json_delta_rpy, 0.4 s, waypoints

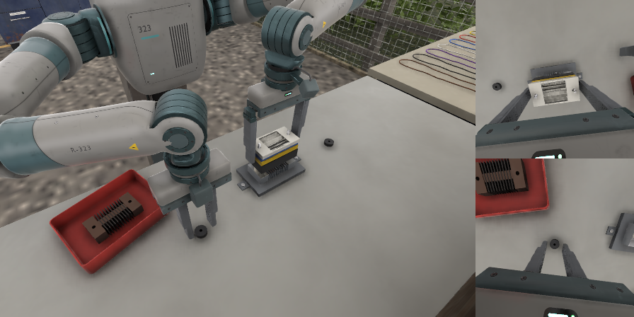R 638 -181 37, -1 0 -100, 0 100 0, 40. L 578 54 90, 0 0 -100, -2 -100 0, 124. Base. Camera 927 -278 512, -60 39 -70, 56 83 -1

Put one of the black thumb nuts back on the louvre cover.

{"right": {"position": {"x": -0.7, "y": 0.2, "z": -19.7}, "rotation": {"roll": 0.1, "pitch": -0.1, "yaw": 0.0}}, "left": {"position": {"x": 2.3, "y": 45.2, "z": 69.8}, "rotation": {"roll": 0.0, "pitch": 0.0, "yaw": 14.7}, "grip": 0.74}}
